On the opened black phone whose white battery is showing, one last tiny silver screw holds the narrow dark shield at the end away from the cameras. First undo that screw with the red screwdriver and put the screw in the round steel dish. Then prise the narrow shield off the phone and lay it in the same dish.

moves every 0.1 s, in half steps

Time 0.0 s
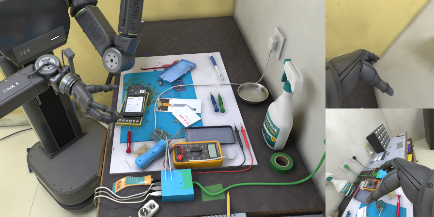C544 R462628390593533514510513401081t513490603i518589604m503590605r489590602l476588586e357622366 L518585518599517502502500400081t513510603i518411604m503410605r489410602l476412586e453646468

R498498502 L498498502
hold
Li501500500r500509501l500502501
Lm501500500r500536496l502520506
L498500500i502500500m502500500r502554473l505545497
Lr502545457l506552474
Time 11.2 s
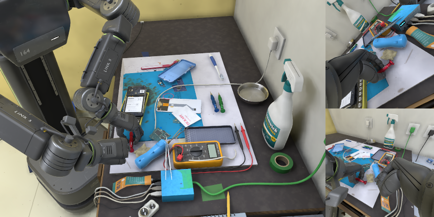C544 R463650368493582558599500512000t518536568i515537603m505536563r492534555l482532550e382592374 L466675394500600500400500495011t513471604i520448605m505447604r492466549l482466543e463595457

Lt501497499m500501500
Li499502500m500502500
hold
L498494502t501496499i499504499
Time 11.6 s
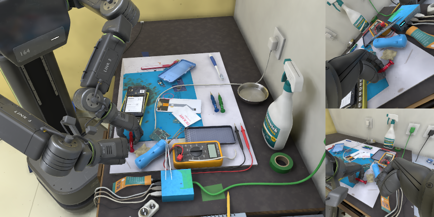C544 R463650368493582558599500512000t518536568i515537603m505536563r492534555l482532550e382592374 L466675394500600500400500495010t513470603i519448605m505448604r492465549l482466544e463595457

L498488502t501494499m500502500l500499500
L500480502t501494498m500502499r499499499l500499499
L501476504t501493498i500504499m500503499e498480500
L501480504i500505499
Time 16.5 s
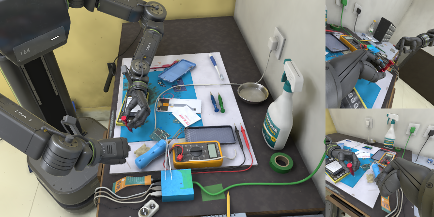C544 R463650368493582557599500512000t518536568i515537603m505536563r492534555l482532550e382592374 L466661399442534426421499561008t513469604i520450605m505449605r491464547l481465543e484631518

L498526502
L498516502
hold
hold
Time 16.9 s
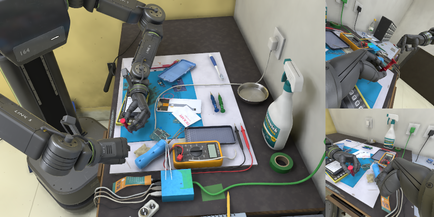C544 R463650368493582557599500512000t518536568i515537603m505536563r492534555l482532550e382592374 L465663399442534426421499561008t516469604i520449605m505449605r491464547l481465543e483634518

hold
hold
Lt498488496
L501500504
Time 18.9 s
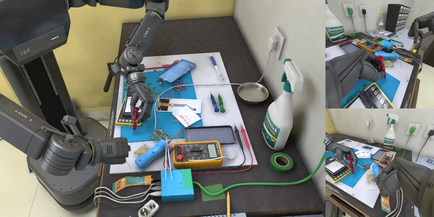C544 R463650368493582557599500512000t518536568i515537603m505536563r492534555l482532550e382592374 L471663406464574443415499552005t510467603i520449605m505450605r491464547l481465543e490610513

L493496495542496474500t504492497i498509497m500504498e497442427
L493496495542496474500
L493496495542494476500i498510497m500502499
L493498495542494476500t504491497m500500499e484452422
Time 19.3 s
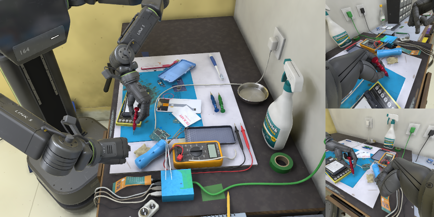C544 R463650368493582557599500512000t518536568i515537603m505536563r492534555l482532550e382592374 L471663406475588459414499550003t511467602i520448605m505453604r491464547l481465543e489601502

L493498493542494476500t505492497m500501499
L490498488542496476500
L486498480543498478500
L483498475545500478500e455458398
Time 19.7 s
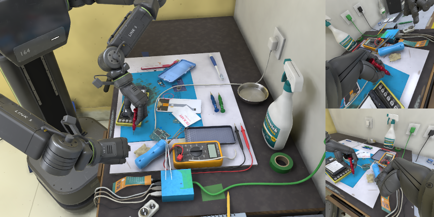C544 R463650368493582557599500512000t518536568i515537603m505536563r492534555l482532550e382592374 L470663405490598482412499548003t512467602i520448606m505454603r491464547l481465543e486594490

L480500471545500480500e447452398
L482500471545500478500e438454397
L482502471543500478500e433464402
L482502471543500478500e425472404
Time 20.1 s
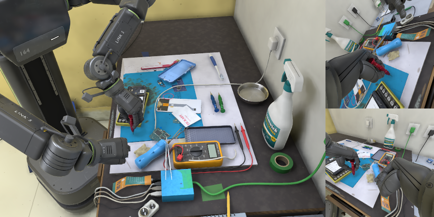C544 R463650368493582557599500512000t518536568i515537603m505536563r492534555l482532550e382592374 L468662401502600506412498547003t512466602i520448606m505454603r491464547l481465543e477587474

L483504473543500478500e418476405
L483502477539500479500e419484415
L485502484531500480500
L490498492521498484500
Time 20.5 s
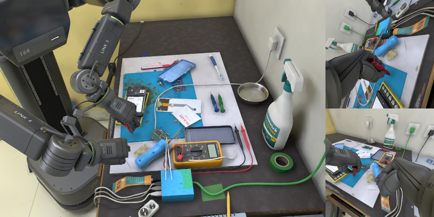C544 R463650368493582558599500512000t518536568i515537603m505536563r492534555l482532550e382592374 L466663398513595527412498547003t512467602i520448606m505454603r491464547l481465543e465584461

L494494499
L498488500505500495500t505492498i498511496
L498482502
L498476502e494484499
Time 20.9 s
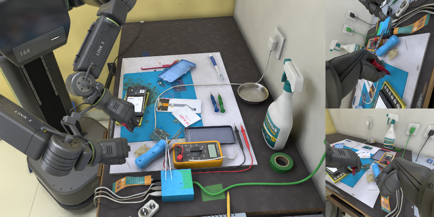C544 R463650368493582557599500512000t518536568i515537603m505536563r492534555l482532550e382592374 L466661398516594531411500547004t513468603i520448606m505454603r491464547l481465543e462583458

L498474502
L498478502
L500484502
hold
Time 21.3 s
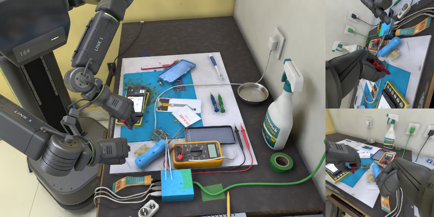C544 R463650368493582558599500512000t518536568i515537603m505536563r492534555l482532550e382592374 L466658398516594530412500547004t514468603i520448606m505454603r491464547l481465543e462580459

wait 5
L501500504
hold
hold
R506502519499496492500 L499486506498496500500e496488501
R515506540501492484500e493522493 L498474511496492499500e495476505
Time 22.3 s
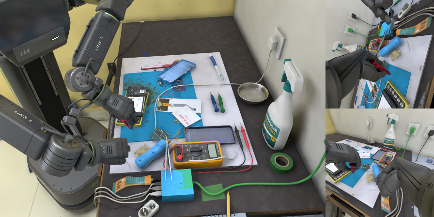C544 R463650368493582557599500512000t518536568i515537603m505536563r492534555l482532550e382592374 L466658398515594530411500546004t514468603i520448606m505454603r491464547l481465543e462580459

R529512568501486473500e490538490 L498468521491482498500e491464508
R539516588504482465500 L498472531486472499500e492460510
R545518602505480458500 L497480541482464499500e492462510
R548520607506480456500 L498486545479460498500e494464513
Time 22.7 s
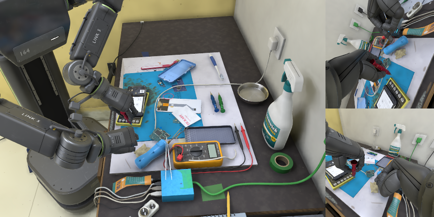C544 R469653380502581558596483521000t518536568i515537603m505536563r492534555l482532550e381598372 L465654401513596526406503535004t514468604i520448606m505454603r491464547l481465543e461574461

R551522611506478454500 L496490545479458498500e494470511
R551524611504478455500 L496492545479458498500e494472509
R551526611504478455500 L496494545479458498500e489470508
R549530611504478457500 L496496545479458498500e485468507
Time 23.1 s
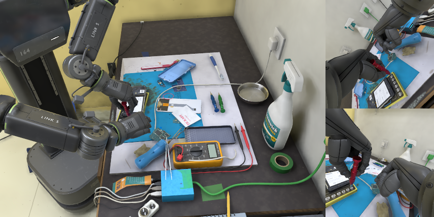C544 R477656397514578561586460532000t518536568i515537603m505536563r492534555l482532550e384607375 L465652408509598517401507512004t514468604i520448606m505454603r491464547l481465543e460568463

R549534609506478456500 L494498546479458498500e489474508
R548540605506480456500 L494500546480458500500e494480509
R541546588505484462500 L494502546480458500500e494480509
R528548566503488473500 L494502546480458500500e493482507
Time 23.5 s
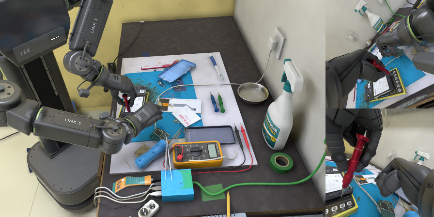C544 R485662413524572566570441539000t518536568i515537603m505536563r492534555l482532550e392620384 L464653415507600507401508489004t514468604i520448606m505454603r491464547l481465543e458564465

R515544540 L494502546479458498500e491480506
R506534519501496492500 L494502544481458497500e493484507
R499522508 L495504538484464499500
L495506529487472498500
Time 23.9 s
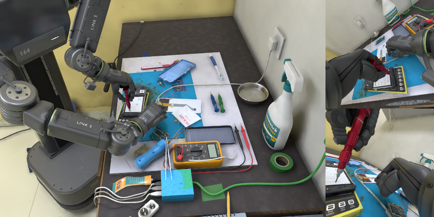C544 R488669418526569567565436541000t518536568i515537603m505536563r492534555l482532550e396626391 L463653421507600497406506466004t514468604i520448606m505454603r491464547l481465543e457560466

L496506521492480499500
L496508513
L497506507498494500500
hold
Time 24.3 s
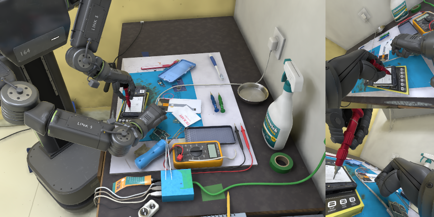C544 R488669418527569567564435541000t518536568i515537603m505536563r492534555l482532550e396627391 L463655423508600494410505458004t514468604i520448606m505454603r491464547l481465543e457561466

Lt502491497
hold
hold
hold
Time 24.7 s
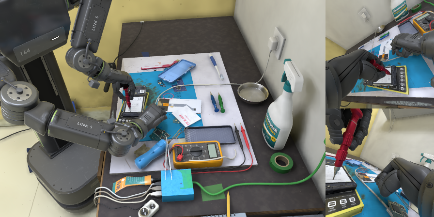C544 R488669418527569567564435541000t518536568i515537603m505536563r492534555l482532550e396627391 L463655423508600494410505457004t513468603i520449606m505454603r491464547l481465543e457561466

hold
R498498500
hold
Lt503490497i498512496m500501500
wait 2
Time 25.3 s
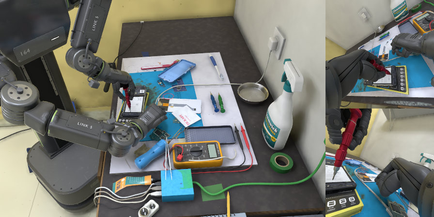C544 R488669418527569567564435541000t518536568i515537603m505536563r492534555l482532550e396627391 L463655423508600494410505457004t513468604i520449606m505455603r491464547l481465543e457561466

L496498501500516500500
L496496501500534500500
L496496503498560500500
L501496506500584500500e544492551
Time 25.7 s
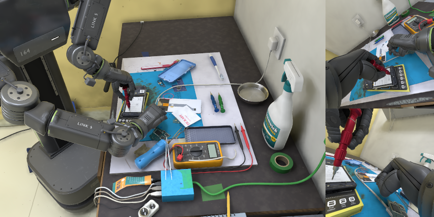C544 R488669418527569567564435541000t518536568i515537603m505536563r492534555l482532550e396627391 L463655423507599493403505476004t513468604i520449606m505455603r491464547l481465543e458559468

L503500508500610500500e589518585
L507500507500628500500e613536617
R498498502 L507500507498640502500e627564649
L509498504498644500500e623586671
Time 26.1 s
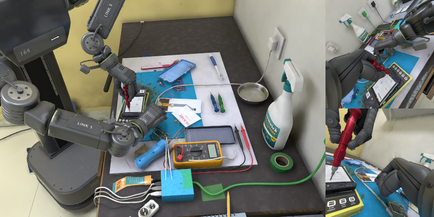C544 R488669418527569567564436541000t518536568i515537603m505536563r492534555l482532550e396627391 L464655424499600491410503543004t513468604i520449606m505455603r491464547l481465543e472563483

L507496505496630501500e601596664
L509496502496610499500e572592639
L509498502496580499500e545574602
L506498501498556498500e527554568
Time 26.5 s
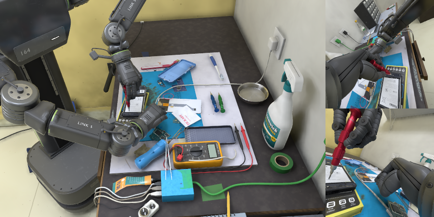C544 R488669418527569567564436541000t518536568i515537603m505536563r492534555l482532550e396627391 L465655424494600492448504586004t513468604i520449606m505455603r491464547l481465543e486576506

hold
hold
L500498498498506500500
hold
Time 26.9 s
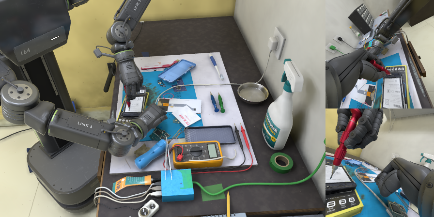C544 R488669418527569567564436541000t518536568i515537603m505536563r492534555l482532550e396627391 L465654424494599492457505590004t513468604i520449606m505455603r491464547l481465543e488580511

hold
R496498501
hold
L495498497502508500500e502506498
L496498491506522497500e501506494
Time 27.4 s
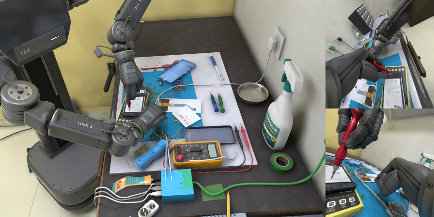C544 R488669418527569567564436541000t518536568i515537603m505536563r492534555l482532550e396627391 L465654424494599492458505591004t513468604i520449606m505455603r491464547l481465543e488580511

L496500487509546496500e501502496
L498500488508572497500e503512506
L498498490504590499500e504514509
L501496492500600500500e508534511
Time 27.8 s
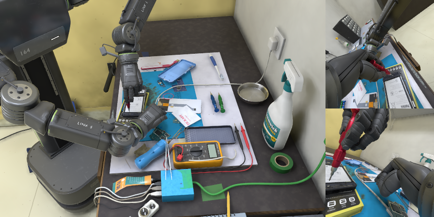C544 R488669418527569567564436541000t518536568i515537603m505536563r492534555l482532550e396627391 L465655423493600499489500599004t513468604i520449606m505455603r491464547l481465543e488582512

L501496492496604501500e513568504
L498496490496614501500e514594489
L495498493498630502500
L491496494498644502500
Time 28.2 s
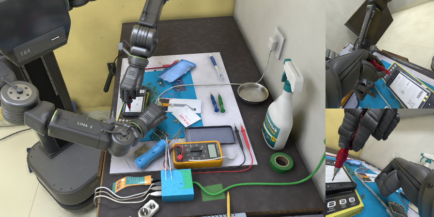C544 R488669418526569567564436541000t518536568i515537603m505536563r492534555l482532550e396627391 L466655421494600504546499589004t513468604i520449606m505455603r491464547l481465543e490593511

L489496494497652505500e487554399
L487496494497644505500e478530382
L487496496497626505500e471496387
L489496498498598502500e471480408
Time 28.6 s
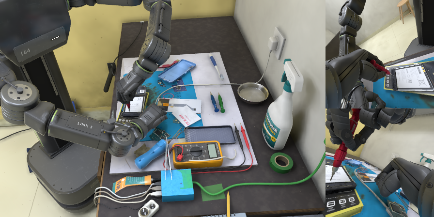C544 R488669418527569567564436541000t518536568i515537603m505536563r492534555l482532550e396627391 L464655421496600506595502531004t513468604i520449606m505455603r491464547l481465543e488600495

L492496499500568500500e472462428
L496500499500542498500e478464449
L496504501
L498506500
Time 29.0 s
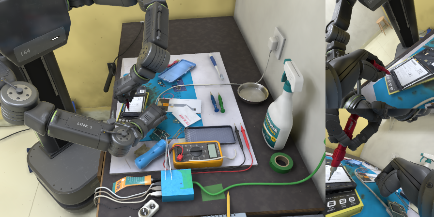C544 R488669418527569567564435541000t518536568i515537603m505536563r492534555l482532550e396627391 L464655420498600507600502500004t513468604i520449606m505455603r491464547l481465543e484594486

L498506502
hold
hold
L498500500
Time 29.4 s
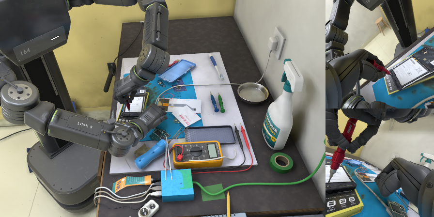C544 R488669418527569567564436541000t518536568i515537603m505536563r492534555l482532550e396627391 L464656420498600507600502499004t513468604i520449606m505455603r491464547l481465543e484594486

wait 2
L498500502
L500500502500502500500e497498494
L500502502e497498492
L500502502
L498502500
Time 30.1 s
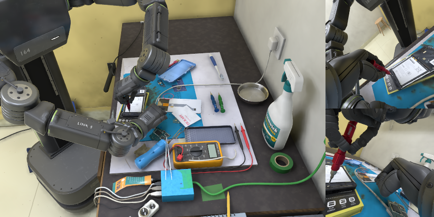C544 R488669418526569567564436541000t518536568i515537603m505536563r492534555l482532550e396627391 L464656420498600507600502498004t513468604i520449606m505455603r491464547l481465543e484594485

L498502500
hold
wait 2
L498500502
L496502503
